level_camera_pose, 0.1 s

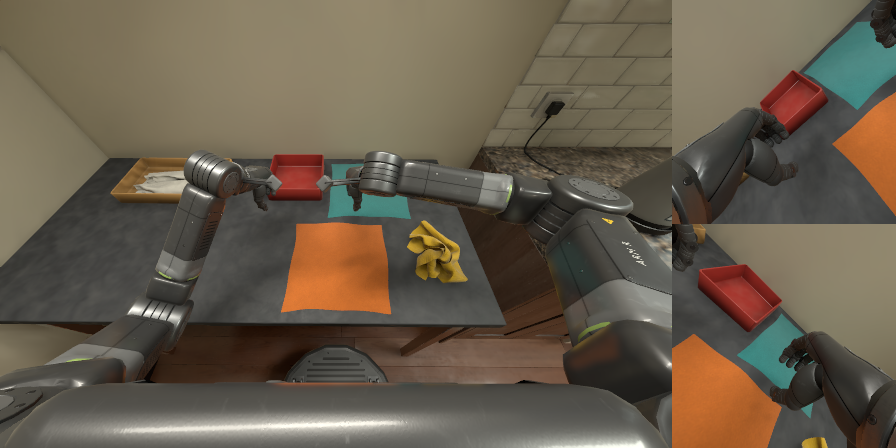R 50 456 431, 0 100 8, -15 -8 99, 39, tips 15 20 124, 21 74 125, 4 74 125, -13 75 122, -28 76 109. L -189 455 431, 0 100 8, -15 8 -98, 39, tips 15 -20 124, 21 -74 125, 4 -74 125, -12 -75 122, -28 -76 109. Base. Head 0 53. Camera 593, 0 80 60, 100 0 0
R512614358500600508485492599039t500500500i500500500m500500500r500500500l500500500 L453614358500600508485508402039t500500500i500500500m500500500r500500500l500500500 B500500500 E500500

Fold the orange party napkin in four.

R519616351500600506486494599039 L459616352500600506486506401039
